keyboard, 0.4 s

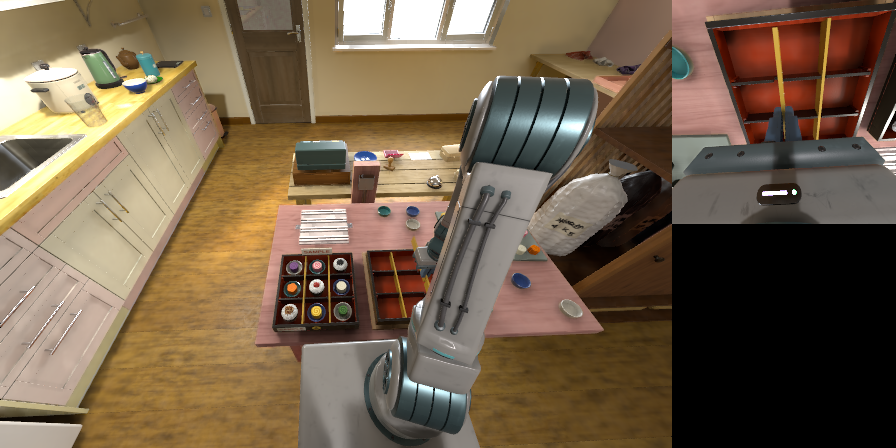R 282 662 381, -1 100 5, -100 0 -5, 3. Base. Camera 1570, 0 75 66, 100 0 0

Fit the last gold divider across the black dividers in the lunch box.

> d7 f19 s7 x3
